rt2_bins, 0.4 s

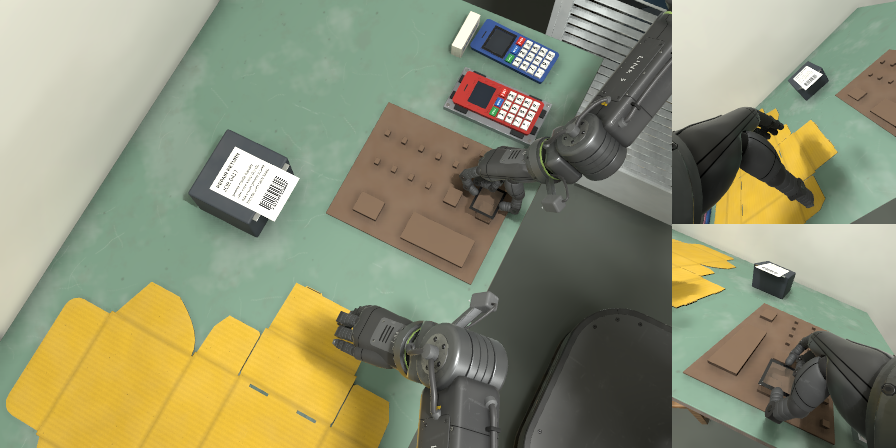R 464 -97 836, 1 37 -93, 100 -4 0, 22, tips 14 15 91, 14 62 92, 6 37 58, -8 33 52, -18 33 47. L 484 176 1011, 0 0 -100, -100 0 0, 81, tips 13 10 103, 18 -89 104, 3 -90 105, -11 -90 102, -24 -88 86. Camera 378 309 2010, 22 -22 -95, -88 -47 -9

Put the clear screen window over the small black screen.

0 151 84 139 130 129 128 195 128 128 128 128 128 128 128 128 128 128 128 128 128 128 128 128 128 128 128 128 128 0 128 128 128 128 128 128 128 128 128 128 128 128 128 128 128
